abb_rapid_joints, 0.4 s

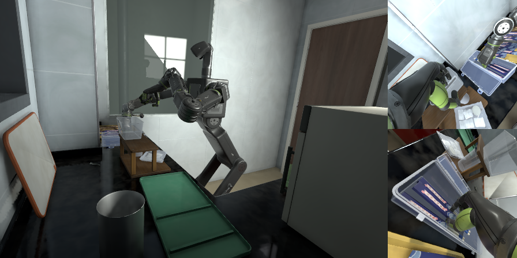R joints 68 43 -85 88 95 -45 -62, 524 -130 831, 29 -3 -96, -2 100 -3, 8, tips 16 31 124, 16 63 125, 7 45 63, -10 43 56, -22 42 51. L joints 71 36 -51 135 54 -102 63, 411 76 1074, 11 -9 -99, -95 29 -14, 19, tips 17 -23 107, 17 -70 107, 6 -43 74, -10 -40 66, -22 -39 59. Torso joints 421. Base. Camera 641 1158 1214, -42 -88 -23, -91 42 7
T_ROB_R: MoveAbsJ [67.8,42.8,-85.1,87.6,94.7,-45.3,-61.6], vmax, fine, tool0;
T_ROB_R: g_MoveTo 7.9;
T_ROB_R: Set_thumb [15.6,31.3,124.2];
T_ROB_R: Set_index [16.1,63.4,124.8];
T_ROB_R: Set_middle [6.6,45.1,62.7];
T_ROB_R: Set_ring [-10.1,43.3,55.8];
T_ROB_R: Set_little [-22.0,42.2,51.0];
T_ROB_L: MoveAbsJ [70.9,35.6,-51.2,134.5,53.6,-101.6,63.0], vmax, fine, tool0;
T_ROB_L: g_MoveTo 18.8;
T_ROB_L: Set_thumb [17.2,-23.2,106.7];
T_ROB_L: Set_index [16.9,-70.5,107.2];
T_ROB_L: Set_middle [6.3,-43.5,74.3];
T_ROB_L: Set_ring [-10.1,-40.1,66.2];
T_ROB_L: Set_little [-21.6,-39.1,59.3];
Set_torso [420.9];
Set_base [0.0,0.0,0.0];

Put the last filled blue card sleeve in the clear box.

T_ROB_R: g_MoveTo 11.5;
T_ROB_R: Set_thumb [15.6,29.2,124.2];
T_ROB_R: Set_index [16.0,65.6,124.8];
T_ROB_R: Set_ring [-10.2,43.5,55.5];
T_ROB_R: Set_little [-21.6,42.2,51.2];
T_ROB_L: g_MoveTo 19.0;
T_ROB_L: Set_thumb [17.1,-23.2,106.7];
T_ROB_L: Set_index [16.8,-70.6,107.2];
T_ROB_L: Set_middle [6.3,-43.5,74.4];
T_ROB_L: Set_ring [-10.4,-40.4,65.3];
T_ROB_L: Set_little [-21.1,-38.8,58.7];
Set_base [0.1,0.2,0.0];
